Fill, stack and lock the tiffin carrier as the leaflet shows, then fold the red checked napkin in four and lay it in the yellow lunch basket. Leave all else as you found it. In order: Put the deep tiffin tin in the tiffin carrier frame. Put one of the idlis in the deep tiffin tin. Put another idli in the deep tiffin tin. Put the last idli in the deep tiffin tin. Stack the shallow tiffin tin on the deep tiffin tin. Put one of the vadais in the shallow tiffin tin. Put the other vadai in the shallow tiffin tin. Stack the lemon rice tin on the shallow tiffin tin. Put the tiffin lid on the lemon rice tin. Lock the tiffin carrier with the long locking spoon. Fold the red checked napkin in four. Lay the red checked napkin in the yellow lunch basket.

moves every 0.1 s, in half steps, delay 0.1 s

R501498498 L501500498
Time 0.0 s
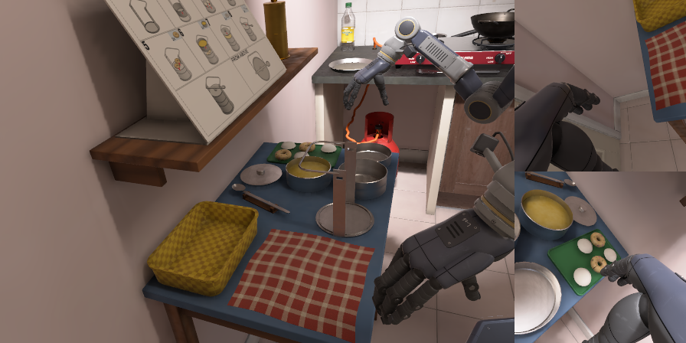C530 R576606527500600500400500499096t515488623i521606624m504606625r487607622l472604602e648599490 L544599333500600500600500501096t515512623i521394624m504394625r487393622l472396602e623603334

Rt500499499i500502499
Rt500492497i500509496m500505498r500503499
Rt498485492i500516491m500513492r500510495l499505497
Rt499481487i500521485m500518487r500513491l499511492
Rt500484487i500514489m500517487r500519485l498517485
Rt500491492i500510490m500512491l499513488
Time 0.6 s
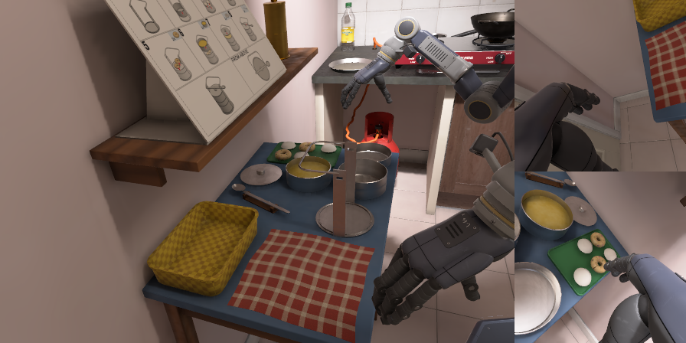C530 R575606527500600500400500499096t514474616i521620618m504618618r487615617l471609599e648599490 L543599333500600500600500501096t515512623i521394624m504394625r487393622l472396602e623603334

Rt501495496i500506494m500506495r500509493
Rt501498498r500504497l499505495
Rt501500499i500500499m501500500r500501500
R504498490m500499501 L510496498503502503500
R506498478500504500500 L521492500505506507500
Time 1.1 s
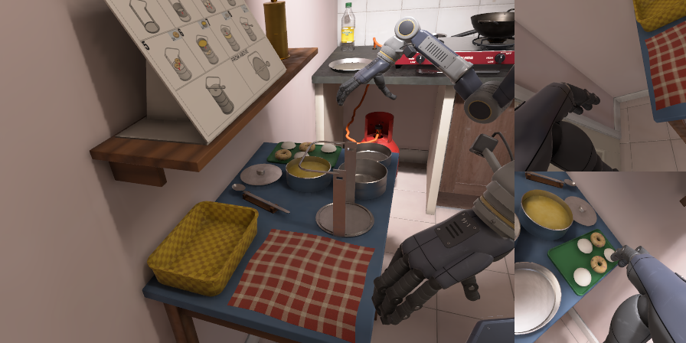C530 R575606527500600500400500499096t515464607i521629607m504630608r487630605l470623586e648599490 L543599333500600500600500501096t515512623i521394624m504394625r487393622l472396602e623603334

R507496456500508500500 L540488500509510511500
R509496428500510500500 L558484500514516515500
R509496407500514500500 L571480501517520517500
R510494397500516500500 L575478502518520519500
R512494394500516500500 L574478503520520520500
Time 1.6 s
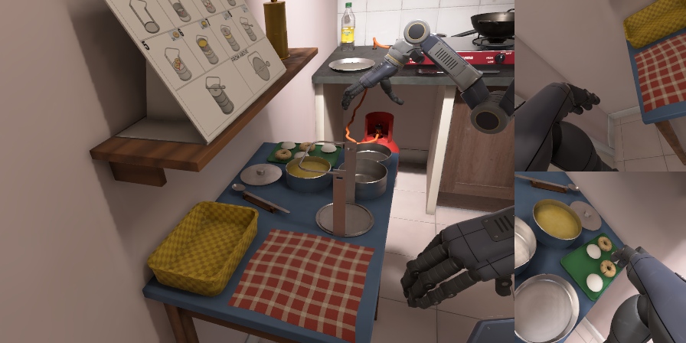C530 R577606512500600500400500508096t515464607i521629607m504629609r487630606l470623586e650605482 L555596334489599510599512490096t515512623i521394624m504394625r487393622l472396602e633608334

R512496394500516500500 L574480503520520520500
R511496393500516500500 L574480503520522520500
R509496394500516500500 L574480503518522519500
R511496396498516499500 L571480503518522519500
R511496396498516499500 L571480503520522520500
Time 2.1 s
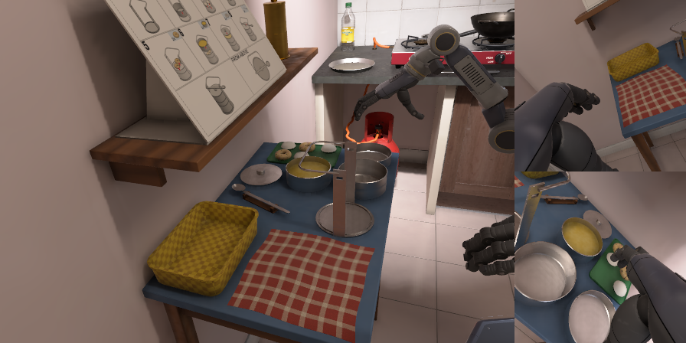C530 R579604483500600501403500523096t515464607i521629607m504629609r487630606l470623586e653612467 L574590336475592531591534475096t515512623i521394624m504394625r487393622l472396602e648614336

R511496396500516500500e501504480 L573480505520522520500
R511496396500516500500e494502489 L574482503520522520500
R511496396498516499500 L574482503520522520500
R511496396498516499500 L571482503518522519500
R508496417499512502500 L557486504515518516500
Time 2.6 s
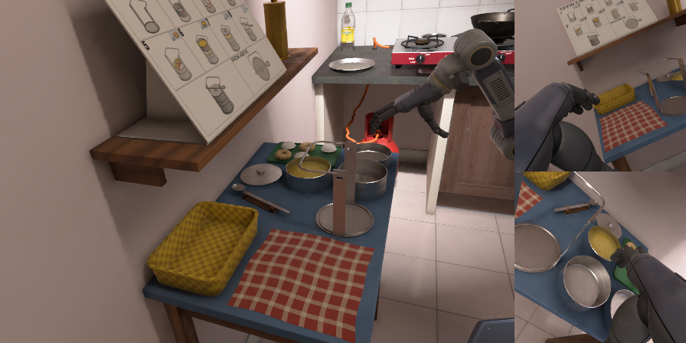C530 R582604455500600500408500538096t515464607i521629607m504629609r487630606l470623586e651613461 L594584338466578552576556466096t515512623i521394624m504394625r487393622l472396602e660615341

R506498447499508502500e476498488 L537490503511512509500
R503498469e490504462 L526494501507508504500
R502498476498504499500e500508442 L523494501506506505500
R504500474498504499500e507506440 L521494500506506505500
R505500473500504500500e509504447 L521494500506506505500
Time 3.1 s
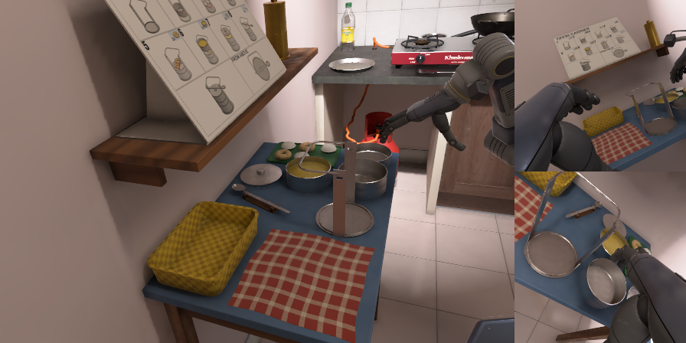C530 R583603440500600500411500545096t515464607i521629607m504629609r487630606l470623586e646613453 L604581339464570562566566464096t515512623i521394624m504394625r487393622l472396602e664615344

R505500473502504501500e507502453 L523494501506508505500
R505500473500504500500e507502456 L524494502506508505500
R504500474e504500461 L524494502505506507500
R504498483500502500500e501498477 L514496502503504505500
L506498502502502501500
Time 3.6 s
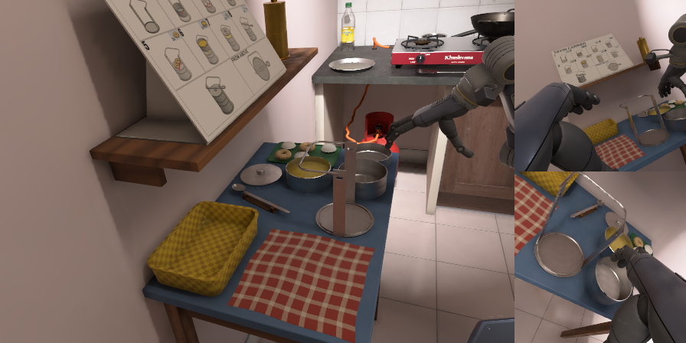C530 R584603432500600500413500549096t515464607i521629607m504629609r487630606l470623586e648614441 L610579340465564568560571464096t515512623i521394624m504394625r487393622l472396602e665615345

hold
hold
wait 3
R504498501 L504498501
hold
hold
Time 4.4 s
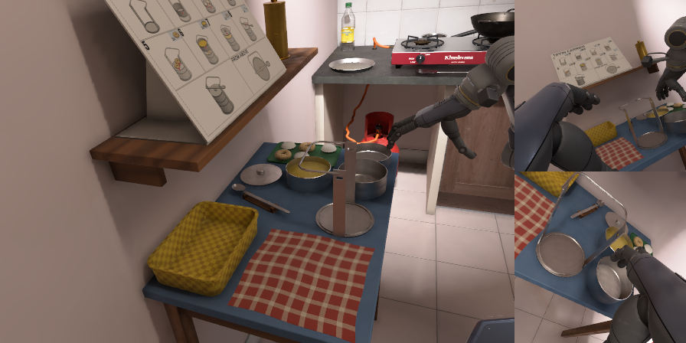C530 R584603432500600500413500549096t515464607i521629607m504629609r487630606l470623586e648614440 L610579340465563569559572464096t515512623i521394624m504394625r487393622l472396602e665615345

L502500501
B503501495
B511502483
B521504467
B531506452
B539507441
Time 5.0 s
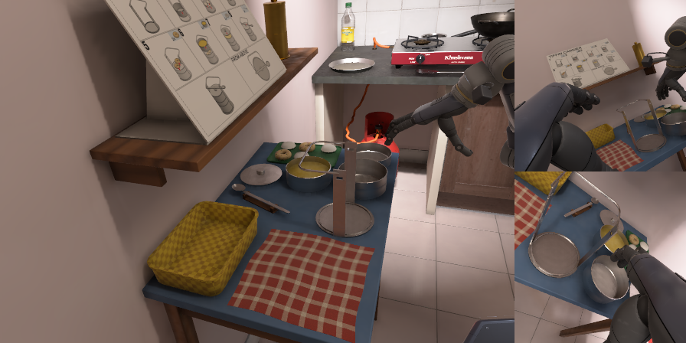C530 R583602436499600500416499554096t515464607i521629607m504629609r487630606l470623586e646614441 L604578343468563570557572461096t515512623i521394624m504394625r487393622l472396602e659615345

B544507435
B545507432
B543506433
B538506440
B532505450
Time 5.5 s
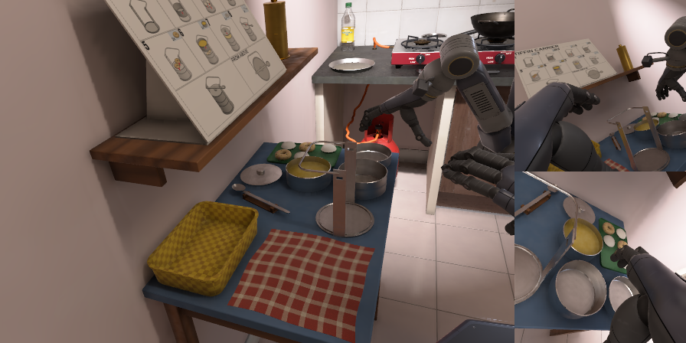C530 R571603457500600500431500572096t515464607i521629607m504629609r487630606l470623586e635614446 L569579361487563576546572448096t515512623i521394624m504394625r487393622l472396602e624615350

B523504464
B513502479
hold
hold
hold
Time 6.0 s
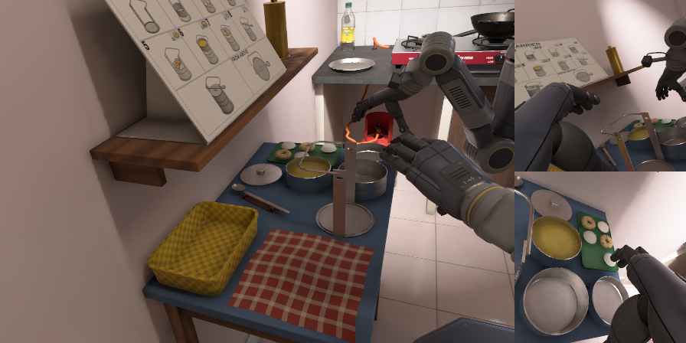C530 R569603468500600500440500580096t515464607i521629607m504629609r487630606l470623586e631614449 L556579374496564577540572443096t515512623i521394624m504394625r487393622l472396602e609615356

hold
hold
hold
hold
hold
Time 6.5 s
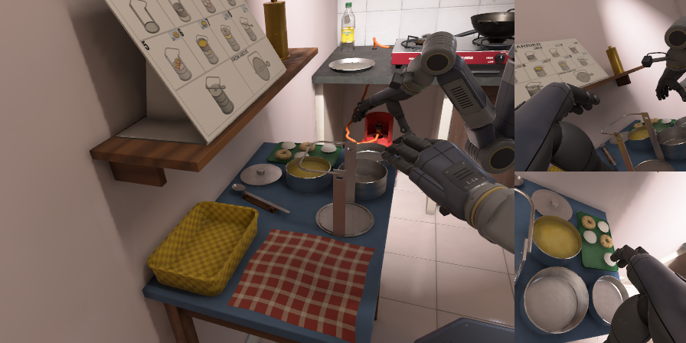C530 R569603468500600500440500580096t515464607i521629607m504629609r487630606l470623586e631614449 L556579373495564577540572443096t515512623i521394624m504394625r487393622l472396602e609615356

hold
hold
R497508500
R493518502
R487534502
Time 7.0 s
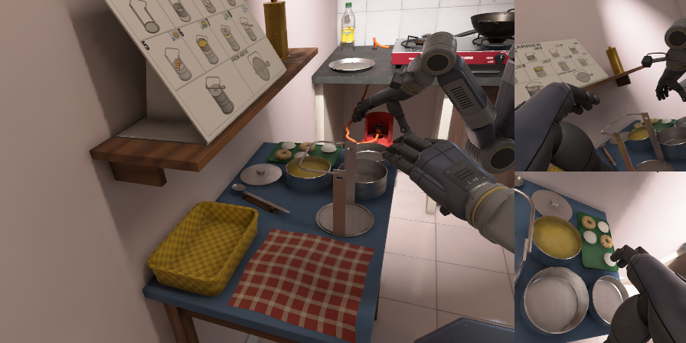C530 R569603468500600500440500580096t515464607i521629607m504629609r487630606l470623586e632614449 L557579373495563577540572443096t515512623i521394624m504394625r487393622l472396602e609615356

R479550503
R472564505500498500500
R468572504
R470568504
R476558503
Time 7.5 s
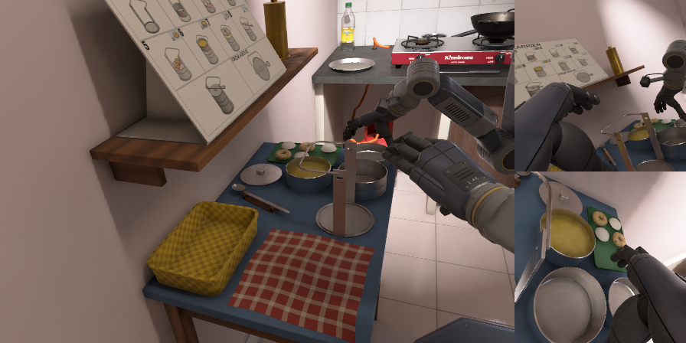C530 R562618469501600500439500579096t515464607i521629607m504629609r487630606l470623586e640615449 L557579373495563577540572443096t515512623i521394624m504394625r487393622l472396602e609615356

R483540501
R492524501
R497510500
hold
R502498501500498500500
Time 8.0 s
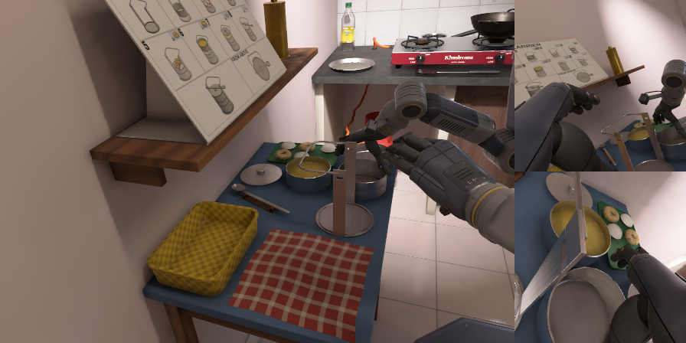C530 R558628469500600500439500579096t515464607i521629607m504629609r487630606l470623586e643615449 L557579373495563577540572443096t515512623i521394624m504394625r487393622l472396602e609615356

hold
hold
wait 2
R503506500
R503514500
R500524500500502503500
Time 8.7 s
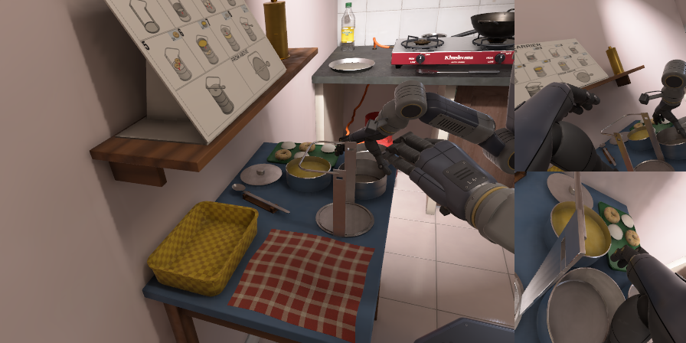C530 R558628469500600500438500579096t515464607i521629607m504629609r487630606l470623586e643615449 L557579373495563577540572443096t515512623i521394624m504394625r487393622l472396602e609615356

R500530500
R503526500
R503516500
R503508500
hold
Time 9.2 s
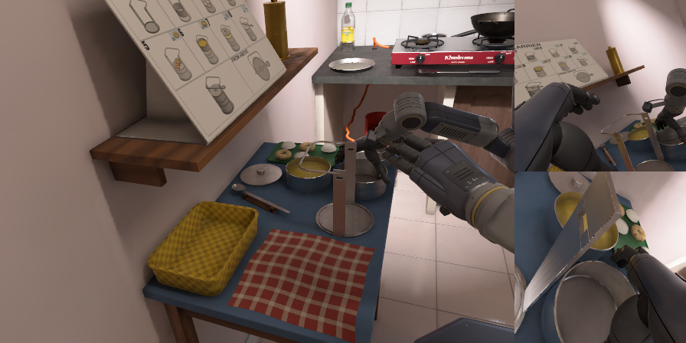C530 R558635469499600500439500579096t515464607i521629607m504629609r487630606l470623586e647616449 L557579373495563577540572443096t515512623i521394624m504394625r487393622l472396602e609615356

hold
hold
Rt500506506i500493507m500492507r500491507l502492508
Rt500511509i500489509m500488509r500487510l502489511
Rt500511508i500488509m500488509r500487510l502488510
Rt500501502i500490507m500491506r500492506l500499501
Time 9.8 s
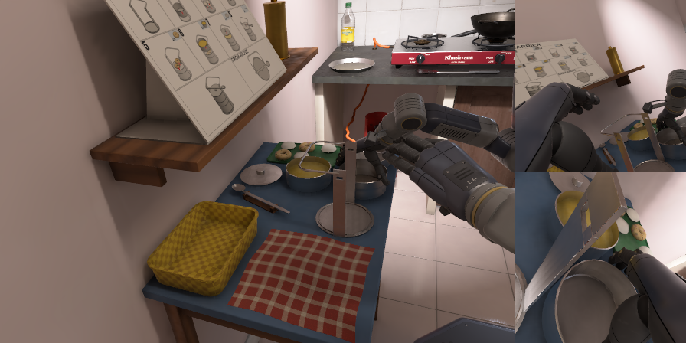C530 R558635469499600500439500579096t515469611i521623613m504622615r487622612l472615594e647616449 L557579373495563577540572443096t515512623i521394624m504394625r487393622l472396602e609615356

Rt500501500i500498500m500500499r500499501
Rt500503501
Rt500510505i500497501m500499499r500497501l500497502
Rt500508505i500497502m500496502r500497501
Rt500505503
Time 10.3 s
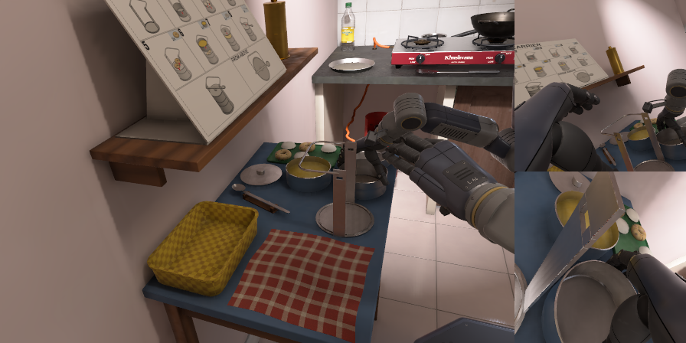C530 R558635469499600500439500579096t515471613i521620615m504620617r487616616l472613596e647616449 L557579373495563577540572443096t515512623i521394624m504394625r487393622l472396602e609615356

Rt499503502i500495503m500496502
Rt498503502m500495502r500497501
Rt498504501i500494503
hold
Rt498504502i500492504m500494502r501496501
hold
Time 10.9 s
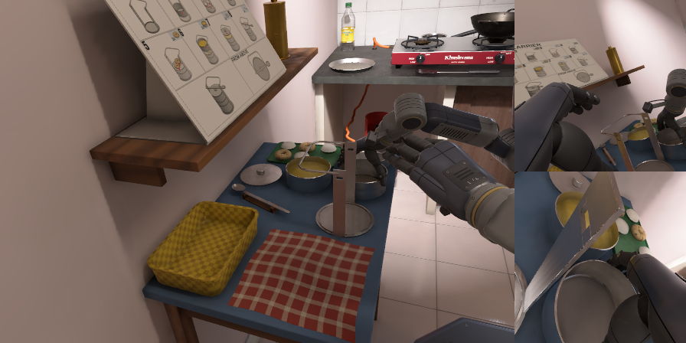C530 R558635469499600500439499579096t516476616i521620615m504620618r487616617l472610598e647616449 L557579373495563577540572443096t515512623i521394624m504394625r487393622l472396602e609615356

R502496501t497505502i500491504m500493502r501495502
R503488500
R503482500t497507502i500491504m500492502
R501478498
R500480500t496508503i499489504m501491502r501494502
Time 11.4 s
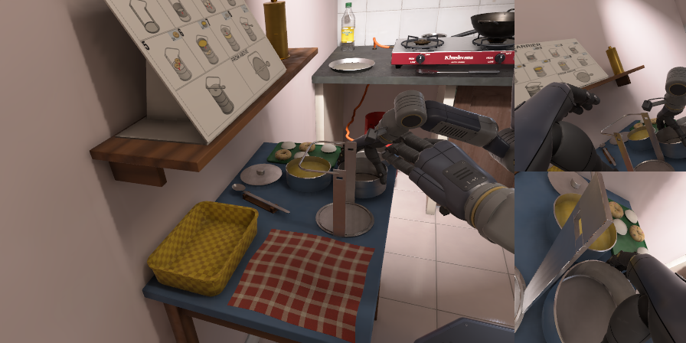C530 R558633469499600500439500579096t516476616i521620616m504619618r487616617l472610598e646616449 L556579373495563577540572443096t515512623i521394624m504394625r487393622l472396602e609615356

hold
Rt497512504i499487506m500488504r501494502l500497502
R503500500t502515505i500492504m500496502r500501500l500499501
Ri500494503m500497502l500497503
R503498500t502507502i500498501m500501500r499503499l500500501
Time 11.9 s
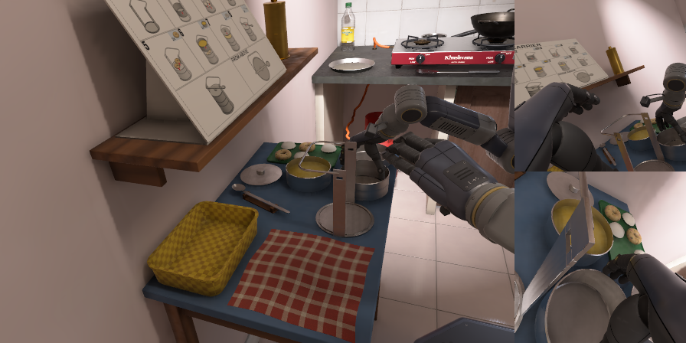C530 R558630469499600500439500579096t513487620i520607622m504609621r488610619l472609599e644615449 L557579373495563577540572443096t515512623i521394624m504394625r487393622l472396602e609615356

R503486500t500490497i500509495m500510495r499509495l499507495
R503480497500496500500t501474488i500516491m500517490r500512492l498514487
R504480495500492500500t502472485i501520487r500514490l499513488
R507490492501490498500t500482488i501515490m500512492r500511491
R507502492500488497500t499492493l500504495
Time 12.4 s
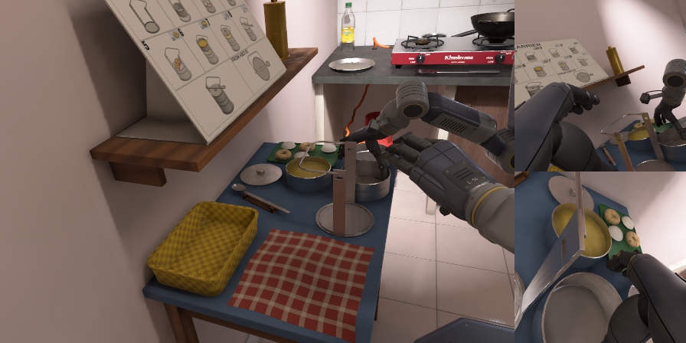C530 R558627469499600500437499578096t516474615i521621614m504623614r488623611l470619591e643615449 L556579373495563577540572443096t515512623i521394624m504394625r487393622l472396602e609615356

R505506494498490499500t499498497i500503498l499503496
R504504498
hold
hold
hold
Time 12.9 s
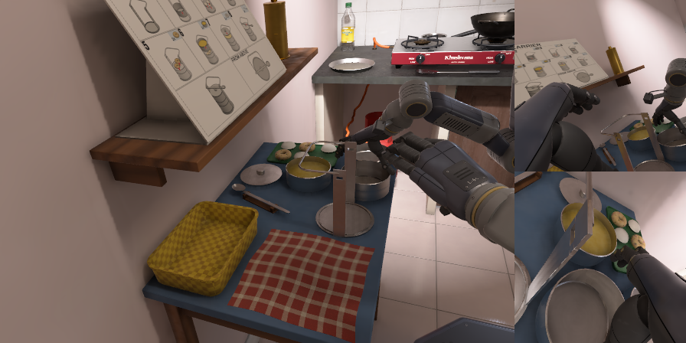C530 R559628468500600500432500573096t515465607i521629608m504629609r487630605l470622587e645615449 L557579373495563577540572443096t515512623i521394624m504394625r487393622l472396602e609615356

R501504498502496501500
R503510497502492501500
R505522497500490500500
R505530497499488502500
R504528498
R502520501500498500500
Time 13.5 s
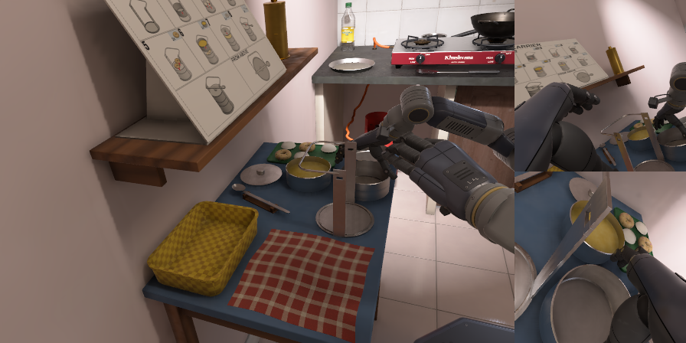C530 R559632467500600500427500568096t515465607i521629608m504629609r487630605l470622587e650616449 L557579373495563577540572443096t515512623i521394624m504394625r487393622l472396602e609615356

R500510500
hold
R503500500
hold
Rt500503504i500496504m500496504r500496504l501495505
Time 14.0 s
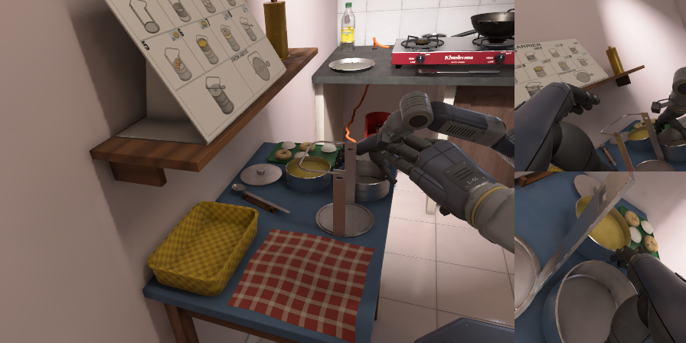C530 R559635467500600500426500567096t515465607i521629608m504629609r487630605l470622587e651615449 L556579373495563577540572443096t515512623i521394624m504394625r487393622l472396602e609615356

Rt500511509i500488510m500488510r500488510l502488511
Rt500512509i500487510m500487510r500488509l501489510
Rt500505505i500486509m500487509r500487509l500495504
Rt500502500i500496501m500500498r500496503l500503497
Rl500504497
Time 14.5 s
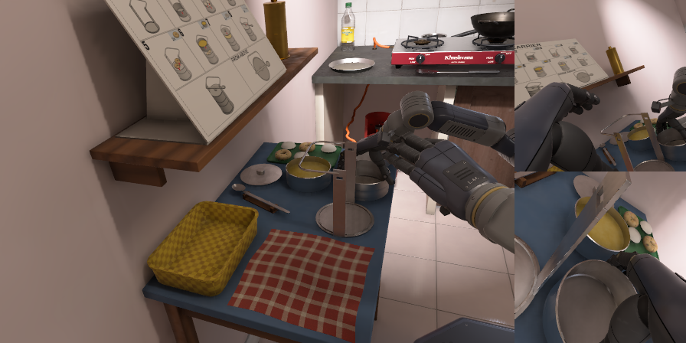C530 R559635467499600500426500568096t515470614i521620616m504619619r487617615l472609599e651615449 L557579373495563577540572443096t515512623i521394624m504394625r487393622l472396602e609615356

Rt500506502i499497500m500501498r500499500
Rt500509505i499497502m500497502r501499500l499500500
Rt499507504r501499500
Ri500495503
Rt498503501i500493503m500496501
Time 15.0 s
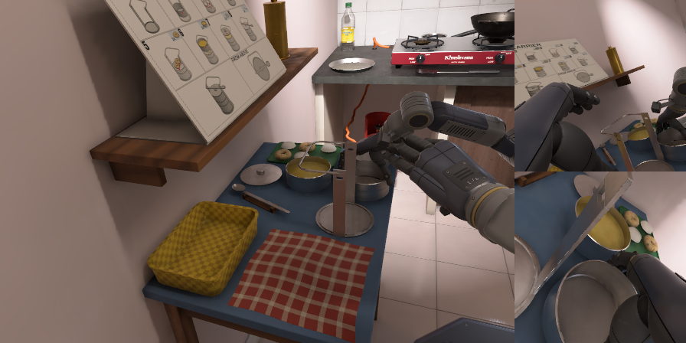C530 R559635467500600500426500568096t516475615i521620616m504619618r487617616l472610598e651615449 L557579373495563577540572443096t515512623i521394624m504394625r487393622l472396602e609615356

Rt498504502i500492504
hold
Rt497504502i499492504m500494502r501497501
hold
R500500500t498506502i499490504
R500492500
R503484500t498507503m500493502r501496501
R503478500t497508503i499489505m500492502r501496502
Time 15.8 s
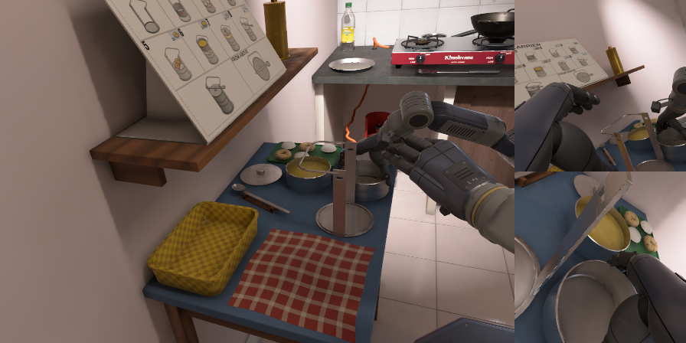C530 R559635467500600500426500568096t516477617i521619616m504619618r487617616l472610598e651615449 L556579373495563577540572443096t515512623i521394624m504394625r487393622l472396602e609615356

R503478500
R500484500t498510504
R500492500i499488505m501491503r501494502
Rt498511504i499487505
hold
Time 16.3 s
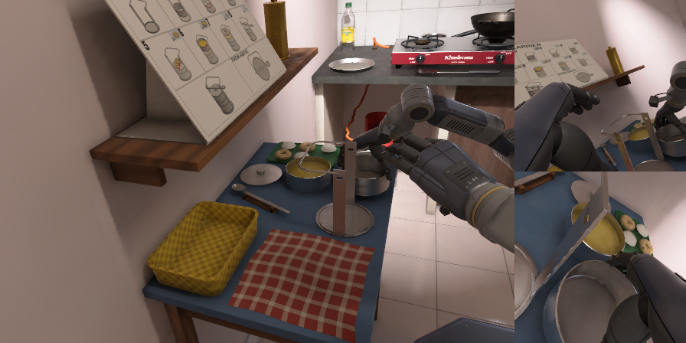C530 R559631467500600500426500567096t515476617i521619616m504619618r487616616l472610598e649616449 L557579373495563577540572443096t515512623i521394624m504394625r487393622l472396602e609615356

R504498498t498514505i499487505m500491502
R512498495500498500500
R523496488500496500500t498515505i499486505m500490502
R541492474500494500500t498516506r501494502
R555490461500492500500t497517506i498485506m501489503
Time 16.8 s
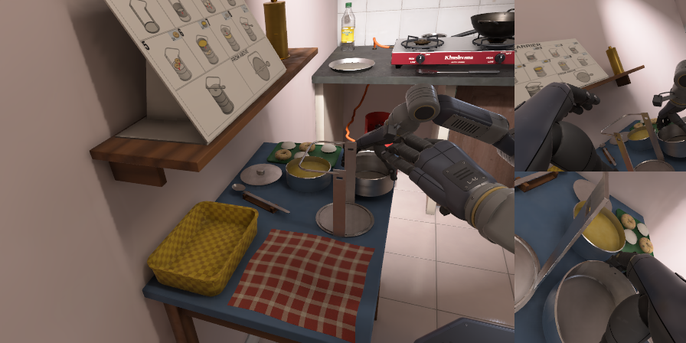C530 R563630465500600500425500566096t516476617i522618617m504618618r487616616l472610598e651615449 L556579373495563577540572443096t515512623i521394624m504394625r487393622l472396602e609615356

R556490438499490502500
R548490420499490502500t498520506i498485506
R523494409500490500500
R496496404500490500500t498521507i499483506m501488503
R479498402500490500500
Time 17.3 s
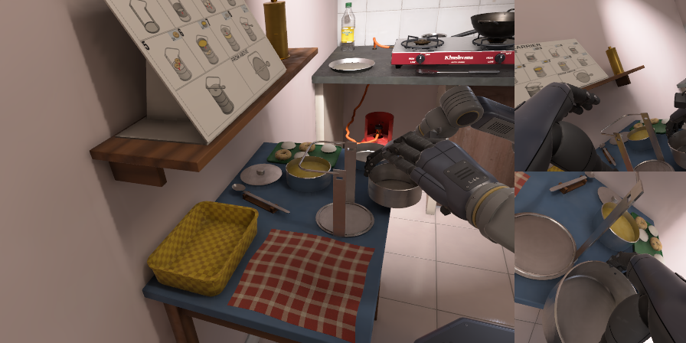C530 R573628445499600500419499559096t516477617i521618617m504618618r487615616l472610598e662614451 L557579373495563577540572443096t515512623i521394624m504394625r487393622l472396602e609615356

R469498407498492499500
R460500421497492500500
R450500441499490502500t498520507i498484506r501493503
R442504482499488502500
R440506514499488502500
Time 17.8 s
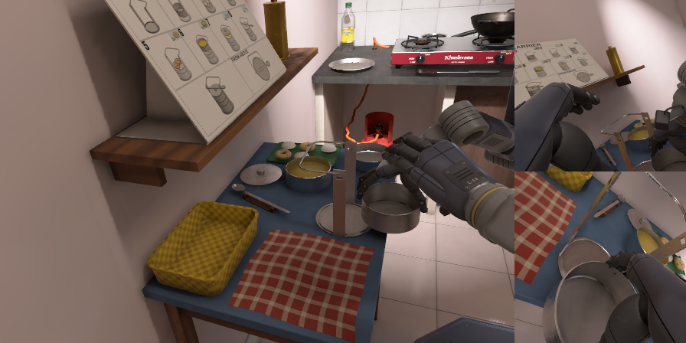C530 R562629424499600499414499551096t515475617i522617617m505617619r487615617l472610598e644615450 L556579373495563577540572443096t515512623i521394624m504394625r487393622l472396602e609615356

R456504526499492502500
R476500522499496502500
R490498512
R499498504t498520506i498485505r501492503
hold
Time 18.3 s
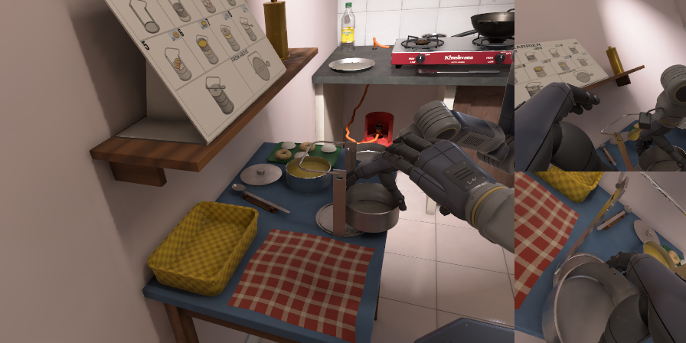C530 R553630429499600498412499547096t515475617i522617617m504617619r487615617l472610598e639615449 L557579373495563577540572443096t515512623i521394624m504394625r487393622l472396602e609615356

hold
R493500505
R481502510
R466504515501500498500t496517506m501487503r502491503
R456504520501500496500
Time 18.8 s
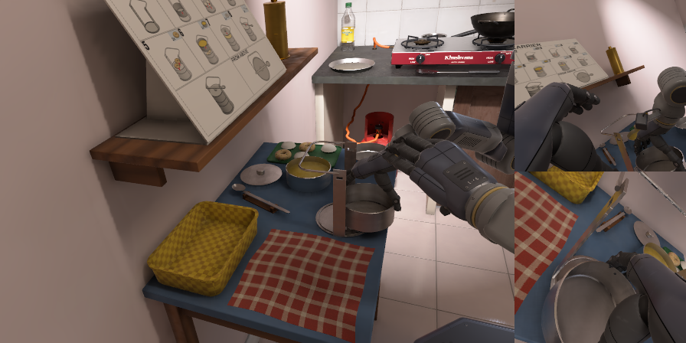C530 R550630430499600499412499547096t517477617i521618617m504618619r487615617l472610598e638615449 L557579373495563577540572443096t515512623i521394624m504394625r487393622l472396602e609615356

R455502522498500496500
R459500517498500496500
R471504512t496518506
R486510507498500499500
R496510505499500502500
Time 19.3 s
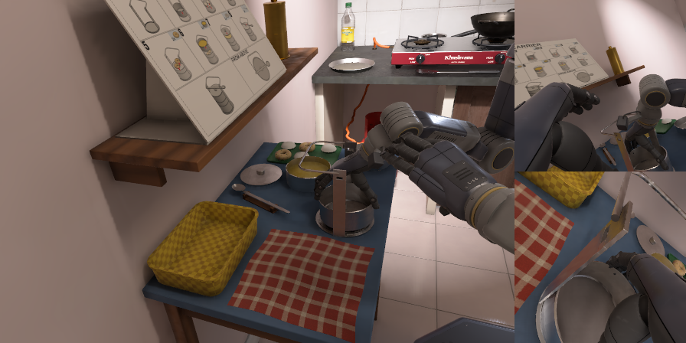C530 R539632435503600498412503547096t516475617i521617617m504617619r487614617l472610598e628613449 L556579373495563577540572443096t515512623i521394624m504394625r487393622l472396602e609615356

R497504503502500504500
R502502501503500505500t495517505
R507504498502500507500
hold
hold
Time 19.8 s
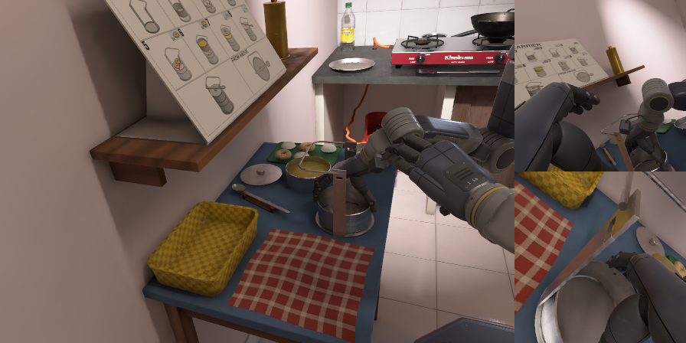C530 R539634435499600499412499547096t515476617i521617617m504617619r487615617l472610598e630614449 L556579373495563577540572443096t515512623i521394624m504394625r487393622l472396602e609615356

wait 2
Rm501486503r502490503
R502500501
hold
R503500503
hold
R502500501
R502500501
Rt497509504i499493503m500493502r501495502
Rt501500500i500500501m500500501r500500501
Rt501499499i500501499m500501499r500501499l500502499
Rt500498498i500502498m500502498r500502498l500503498
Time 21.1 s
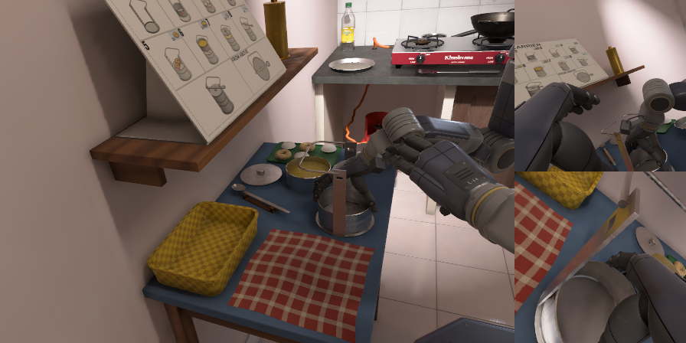C530 R539634435499600499412499547096t516475617i522619617m504618619r487616617l472610598e631614449 L557579373495563577540572443096t515512623i521394624m504394625r487393622l472396602e609615356

Rt499496497i500502497m500503496r500503497l500504497
Rt496494496i500506495m500506494r500509493l499508493
Rt497495496i499505496l500506494
Rt498497497i499502499m500503498l500505495
R503496500t500500499l499503496
